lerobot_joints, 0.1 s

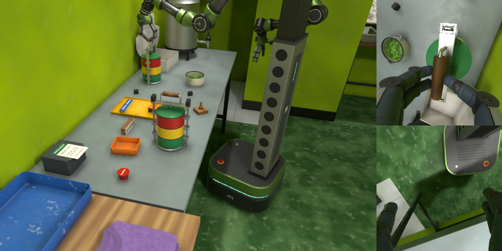R joints 1 -49 126 -41 -79 -83, 147 -293 913, 0 0 -100, 0 100 0, 126, tips 0 -75 146, 12 74 147, -12 74 147. L joints 7 28 84 -9 -87 -163, 634 293 1070, -22 -10 -97, 88 42 -24, 13, tips 0 14 144, 12 -16 146, -12 -17 146. Torso joints 781. Base. Camera -547 1665 1566, 46 -72 -52, -83 -56 3
{"right_j1.pos": 1.5, "right_j2.pos": -49.2, "right_j3.pos": 126.2, "right_j4.pos": -40.9, "right_j5.pos": -79.2, "right_j6.pos": -82.7, "right_grip.pos": 100, "right_thumb_x.pos": 0.0, "right_thumb_y.pos": -75.3, "right_thumb_z.pos": 145.5, "right_index_x.pos": 11.5, "right_index_y.pos": 74.1, "right_index_z.pos": 146.5, "right_middle_x.pos": -11.5, "right_middle_y.pos": 74.3, "right_middle_z.pos": 146.7, "left_j1.pos": 6.7, "left_j2.pos": 28.2, "left_j3.pos": 83.9, "left_j4.pos": -8.6, "left_j5.pos": -87.1, "left_j6.pos": -162.6, "left_grip.pos": 10, "left_thumb_x.pos": 0.0, "left_thumb_y.pos": 13.6, "left_thumb_z.pos": 144.2, "left_index_x.pos": 11.5, "left_index_y.pos": -16.5, "left_index_z.pos": 146.3, "left_middle_x.pos": -11.5, "left_middle_y.pos": -16.6, "left_middle_z.pos": 145.9, "t1.pos": 781.3, "forward.pos": 0.0, "left.pos": 0.0, "turn_left.pos": 0.0}

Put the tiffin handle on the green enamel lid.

{"right_j1.pos": 1.5, "right_j2.pos": -49.1, "right_j3.pos": 126.2, "right_j4.pos": -40.9, "right_j5.pos": -79.2, "right_j6.pos": -82.7, "right_grip.pos": 100, "right_thumb_x.pos": 0.0, "right_thumb_y.pos": -75.2, "right_thumb_z.pos": 145.5, "right_index_x.pos": 11.5, "right_index_y.pos": 73.2, "right_index_z.pos": 146.8, "right_middle_x.pos": -11.5, "right_middle_y.pos": 74.2, "right_middle_z.pos": 146.8, "left_j1.pos": 6.7, "left_j2.pos": 27.6, "left_j3.pos": 82.2, "left_j4.pos": -8.6, "left_j5.pos": -84.8, "left_j6.pos": -162.2, "left_grip.pos": 0, "left_thumb_x.pos": 0.0, "left_thumb_y.pos": -10.0, "left_thumb_z.pos": 132.1, "left_index_x.pos": 11.5, "left_index_y.pos": 6.3, "left_index_z.pos": 136.3, "left_middle_x.pos": -11.5, "left_middle_y.pos": 4.8, "left_middle_z.pos": 136.5, "t1.pos": 781.3, "forward.pos": 0.0, "left.pos": 0.0, "turn_left.pos": 0.0}
